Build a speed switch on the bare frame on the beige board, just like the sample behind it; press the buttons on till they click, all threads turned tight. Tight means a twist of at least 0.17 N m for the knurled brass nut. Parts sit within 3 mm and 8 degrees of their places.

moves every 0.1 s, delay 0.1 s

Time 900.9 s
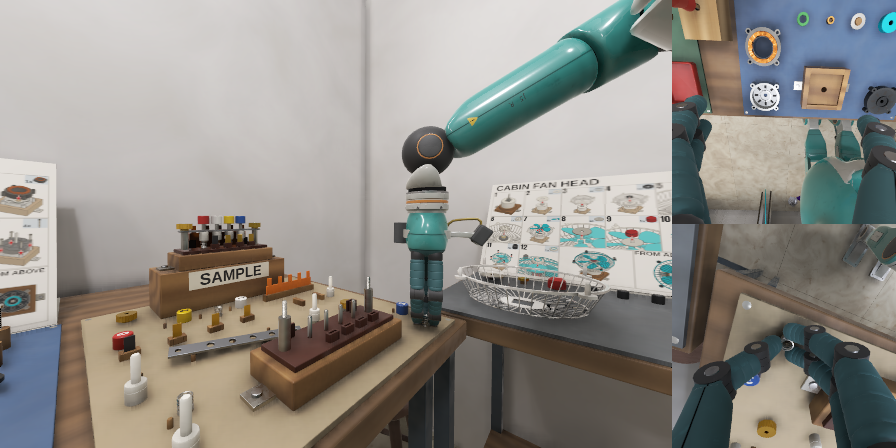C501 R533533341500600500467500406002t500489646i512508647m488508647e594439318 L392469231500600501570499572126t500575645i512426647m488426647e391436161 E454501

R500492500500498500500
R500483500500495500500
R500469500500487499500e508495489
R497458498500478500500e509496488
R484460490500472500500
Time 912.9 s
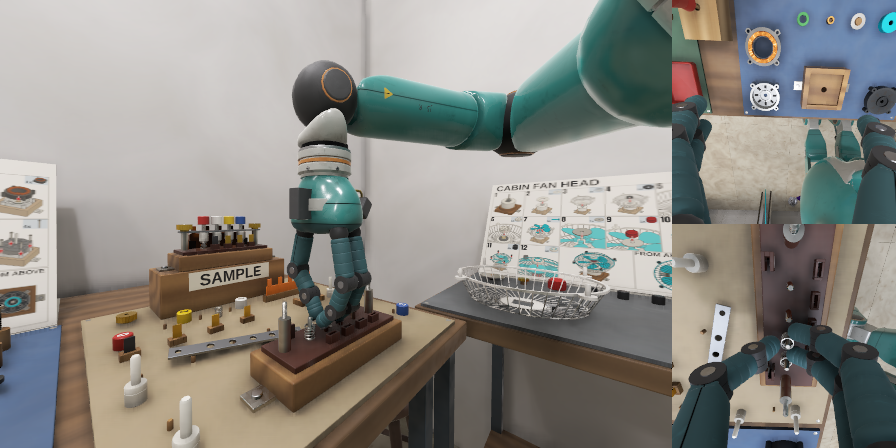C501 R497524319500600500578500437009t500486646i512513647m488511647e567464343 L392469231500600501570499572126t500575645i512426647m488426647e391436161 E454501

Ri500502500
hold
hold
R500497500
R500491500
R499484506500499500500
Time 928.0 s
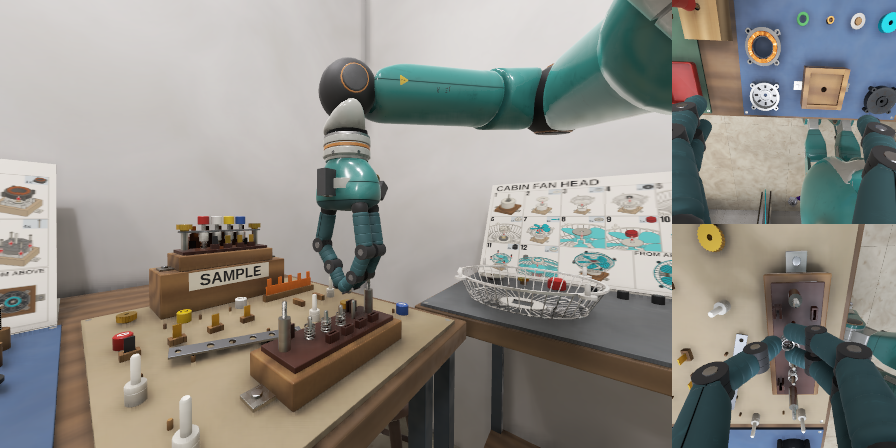C501 R504518329500600500576501435001t500490645i512508647m488508647e577457338 L392469231500600501570499572126t500575645i512426647m488426647e391436161 E454501

hold
hold
hold
R500501501
R501503501499500499500
R501505500
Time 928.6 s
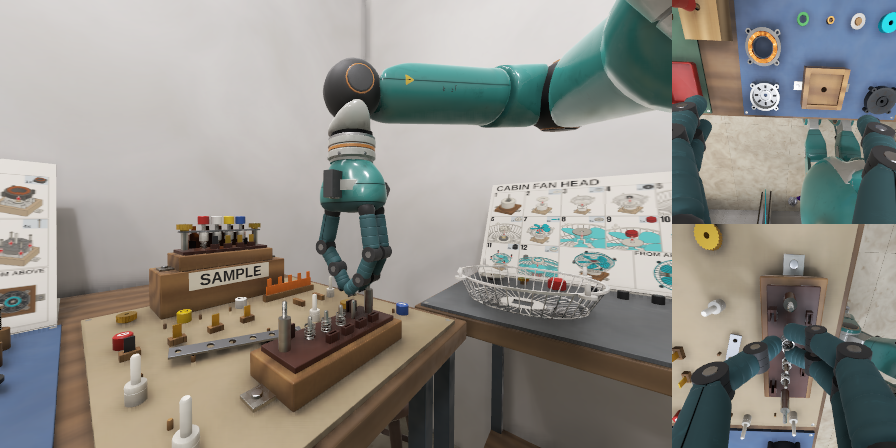C501 R505518328500600500578500437001t500490645i512508647m488508647e579456337 L392469231500600501570499572126t500575645i512426647m488426647e391436161 E454501

R500505500
R500505500
R500505500
R500505500
R500505500
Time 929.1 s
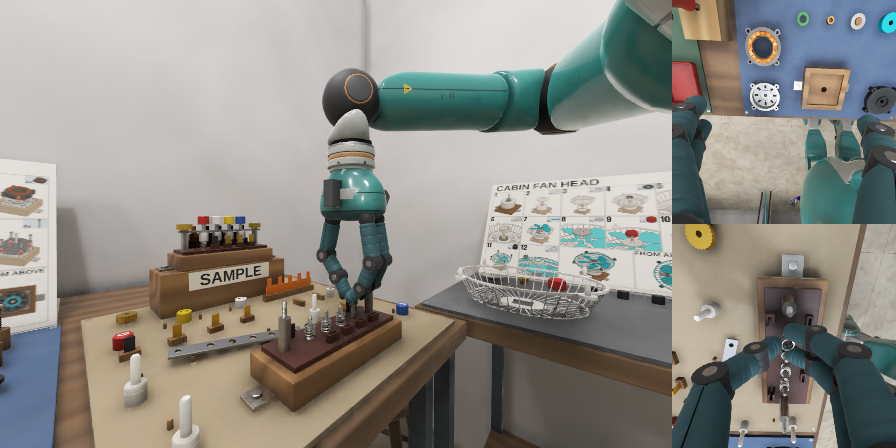C501 R505521328501600499578499437001t500490645i512508647m488508647e578457337 L392469231500600501570499572126t500575645i512426647m488426647e391436161 E454501

R500506500
R500506500
R500505500
R500503500
hold
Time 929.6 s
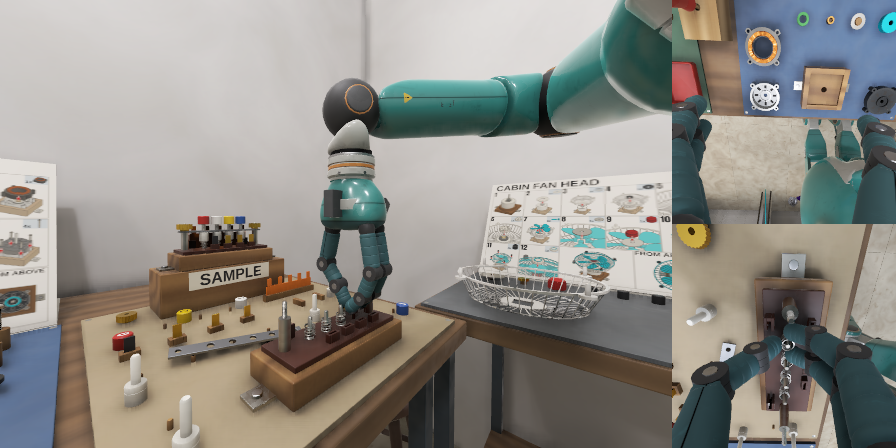C501 R505524328501600499578499437001t500490645i512508647m488508647e578458337 L392469231500600501570499572126t500575645i512426647m488426647e391436161 E454501

hold
hold
Rt500501499i500500499m500500499
Rt500498500i500503500m500503500
Rt500495500i500506500m500506500
Ri500506500
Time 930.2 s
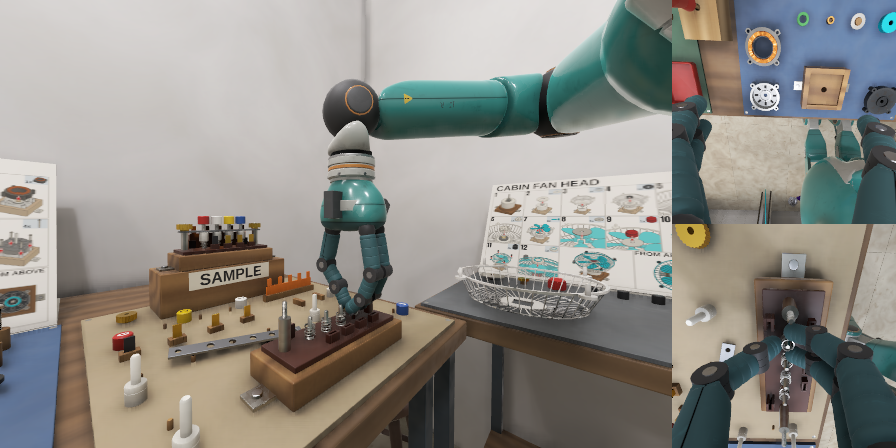C501 R505524328501600499578499437002t500489645i512509646m488509647e578458337 L392469231500600501570499572126t500575645i512426647m488426647e391436161 E454501

Rm500504500
Ri500502500
hold
hold
R500494500
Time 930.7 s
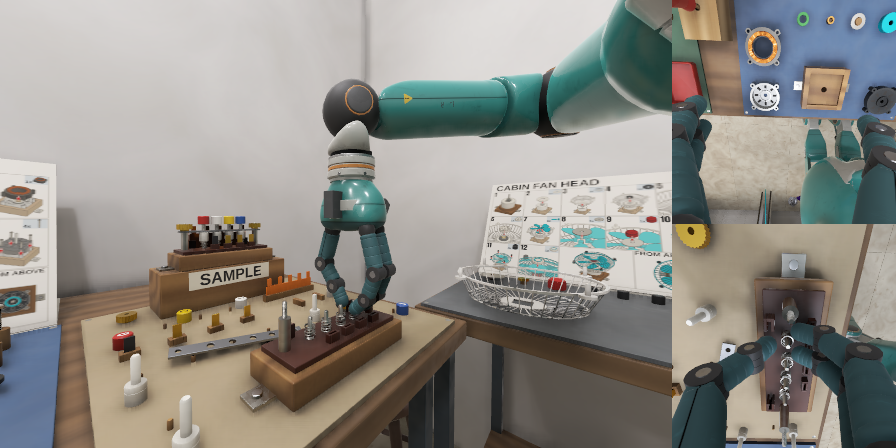C501 R505524328501600499578499437012t500485645i512514647m488514647e578458337 L392469231500600501570499572126t500575645i512426647m488426647e391436161 E454501

R498487500500499500500
R487482499500494500500e488499506
R475480496500488500500e473510514
R462487495500484500500e457518519
R454497494500482500500e449525520
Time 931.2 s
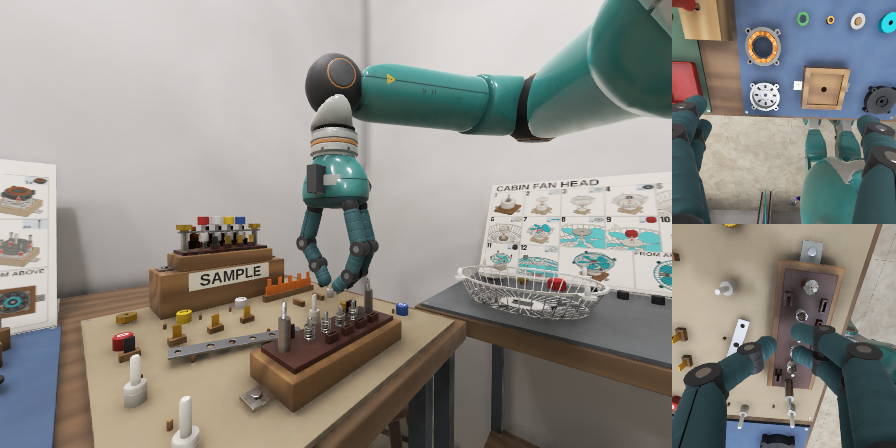C501 R495516327500600499586499450012t500485645i512514647m488514647e568461342 L392469231500600501570499572126t500575645i512426647m488426647e391436161 E454501

R450502494500481500500e444523516
R450504494500481500500
R450504494500482501500
R451505493500482501500
R451505494501481501500
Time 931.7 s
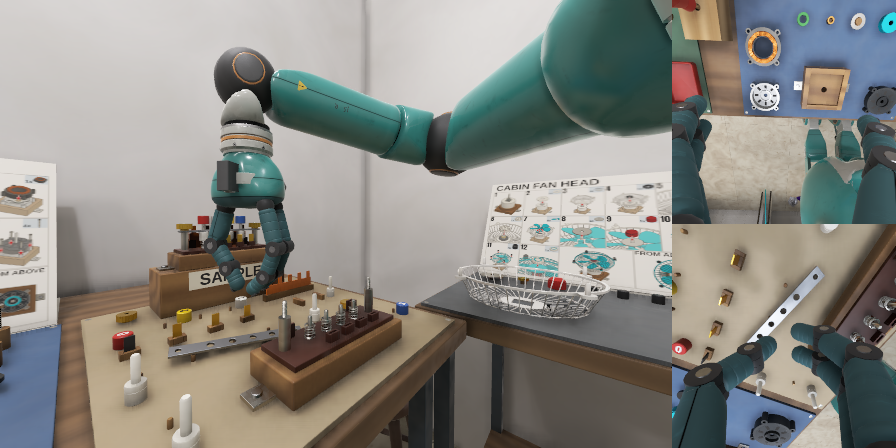C501 R471517324501600499598499479012t500485645i512514647m488514647e543470347 L392469231500600501570499572126t500575645i512426647m488426647e391436161 E454501

R451505494501481501500
R452504494500482501500
R455504494500483500500
R466506495500487500500
R478507497500492501500
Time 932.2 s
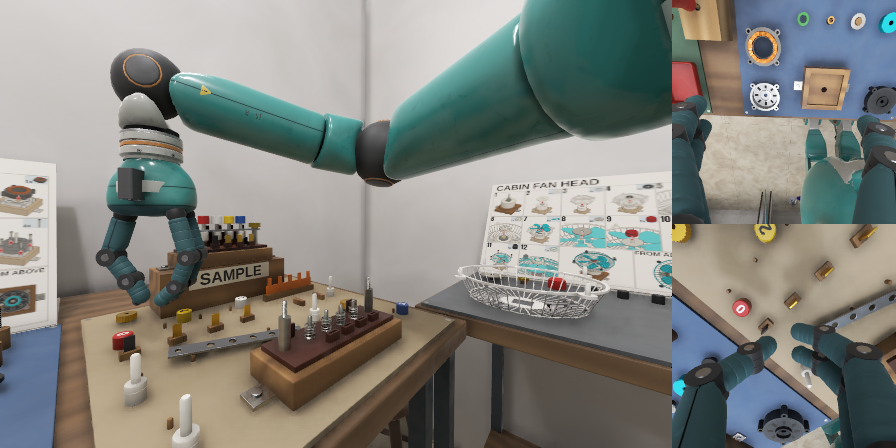C501 R444520321501600499599499514012t500485645i512514647m488514647e514475342 L392469231500600501570499572126t500575645i512426647m488426647e391436161 E454501

R489505499
hold
hold
hold
R501506500
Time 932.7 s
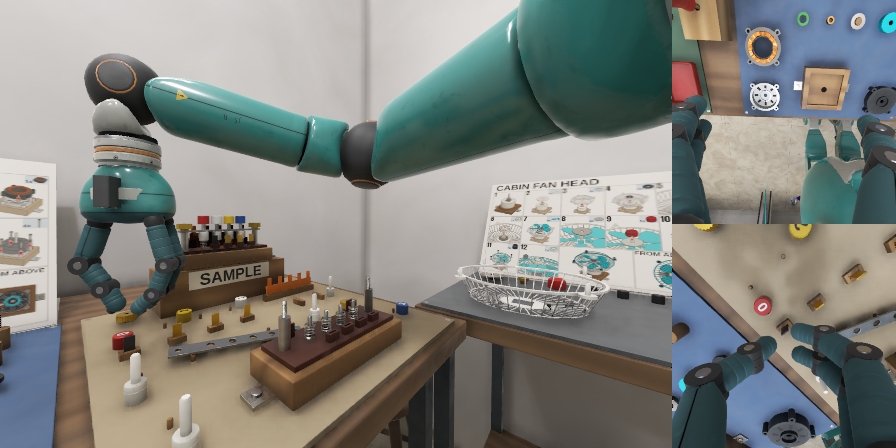C501 R441521321500600500598500517012t500485645i512514647m488514647e512476341 L392469231500600501570499572126t500575645i512426647m488426647e391436161 E454501

R500513500
R500520500
R500522500
R500518500
R500511500
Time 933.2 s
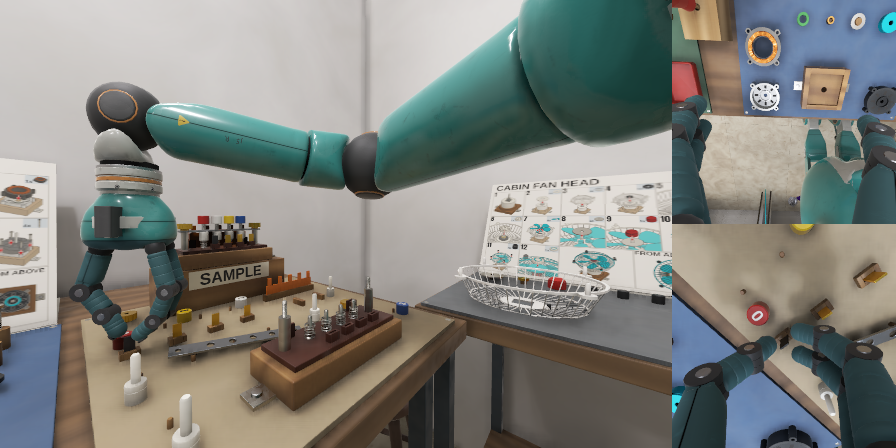C501 R441530321500600499599500517012t500485645i512514647m488514647e512479341 L392469231500600501570499572126t500575645i512426647m488426647e391436161 E454501

R500506500
hold
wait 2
Rt500509498i500499500m500490496
hold
Rt500508499m500490496
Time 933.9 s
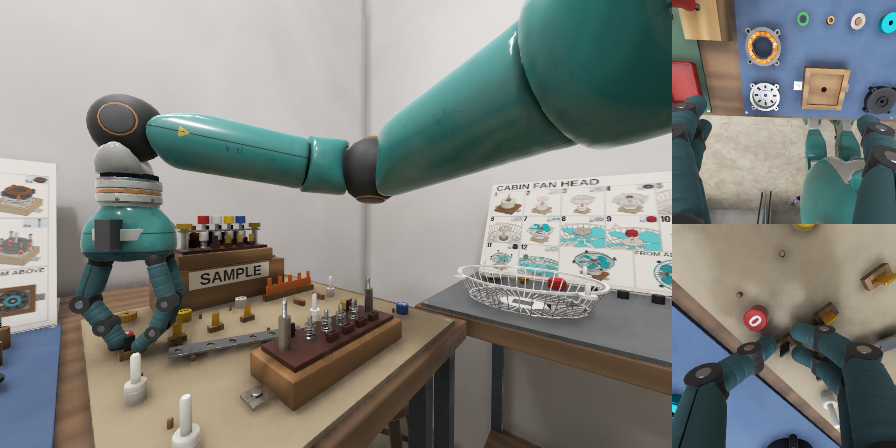C501 R441532321500600500599500517007t500488645i512514647m488510645e513481341 L392469231500600501570499572126t500575645i512426647m488426647e391436161 E454501

Rm500493497
Rt500503500m500493497
Rt500504499m500491496
Rt500506498m500491496
Rm500491495
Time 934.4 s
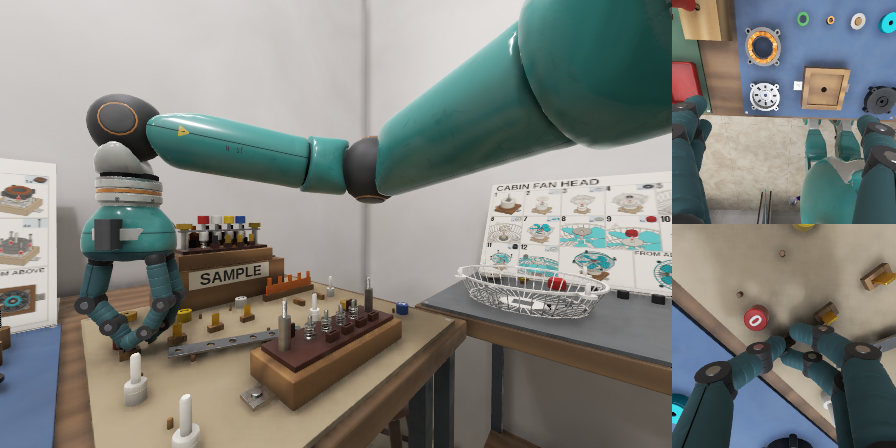C501 R441532321500600500599500517000t500493645i512513647m488504643e513481341 L392469231500600501570499572126t500575645i512426647m488426647e391436161 E454501

Rt500507497m500490495
hold
hold
R501492500
R504485499
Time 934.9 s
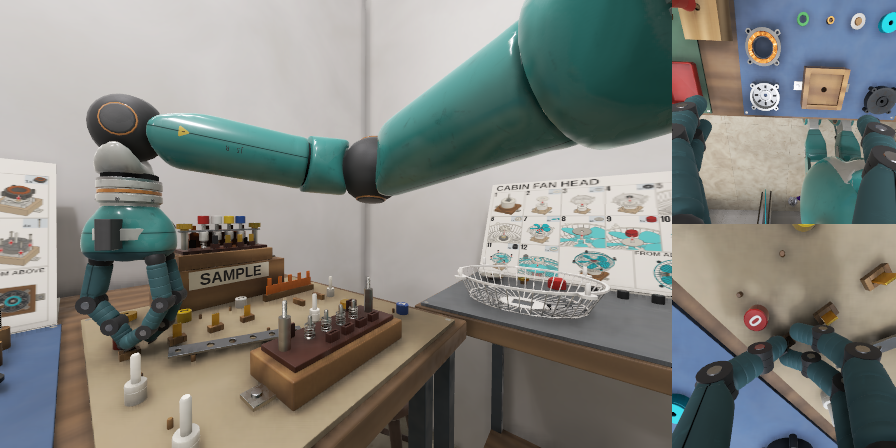C501 R441532321500600500599500517000t500494645i512513647m488503643e513480341 L392469231500600501570499572126t500575645i512426647m488426647e391436161 E454501

R519481498499500502500
R536482498498500504500
R547484497496500505500
R551488496496500505500
R553490496496500504500
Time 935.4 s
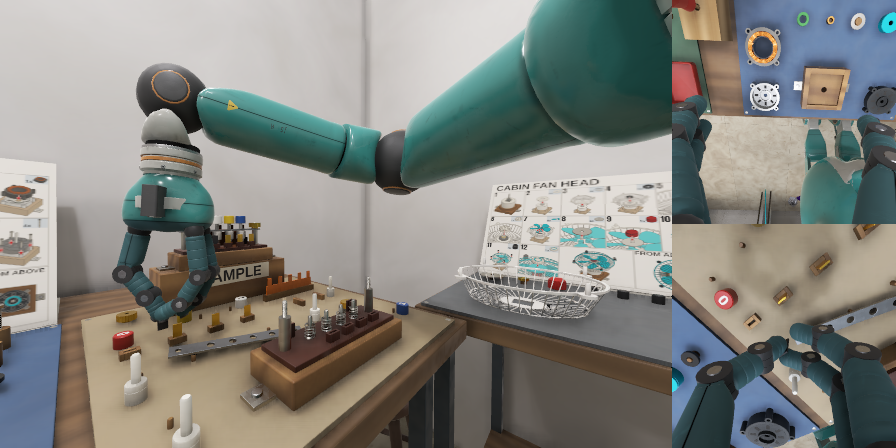C501 R457522319494600496598507517000t500494645i512513647m488503643e533476346 L392469231500600501570499572126t500575645i512426647m488426647e391436161 E454501

R554490496496500504500
R554490496495500505500e567478494
R553491496495499504500e572471488
R552492496496499504500e570463478
R549494495496500504500
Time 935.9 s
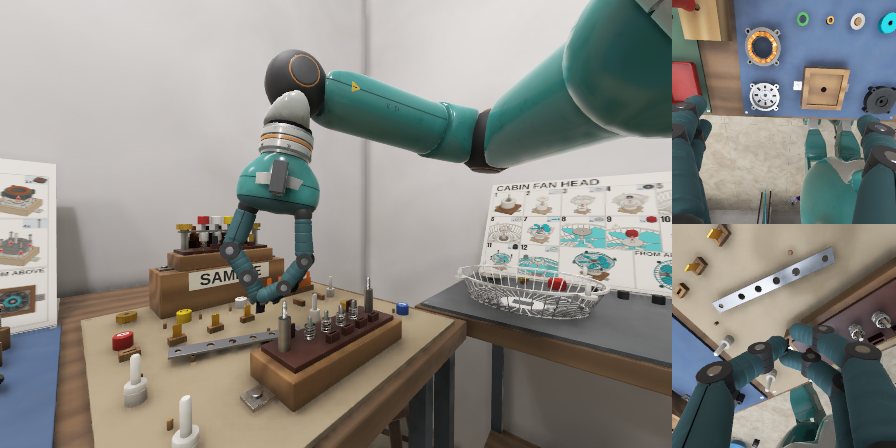C501 R483518317486598489597516516000t500494645i512513647m488503643e562467344 L392469231500600501570499572126t500575645i512426647m488426647e391436161 E454501

R536500497497500503500
R522507498497499502500
R510506500
hold
hold
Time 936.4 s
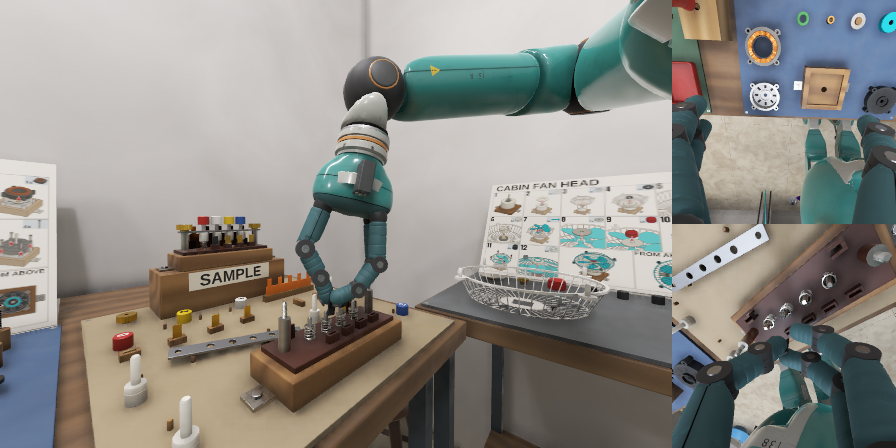C501 R499518315480597484596522516000t500494645i512513647m488503643e585451332 L392469231500600501570499572126t500575645i512426647m488426647e391436161 E454501

hold
R500504500499500501500
R500508500498500502500
R500509500498500502500
R500507500498500501500
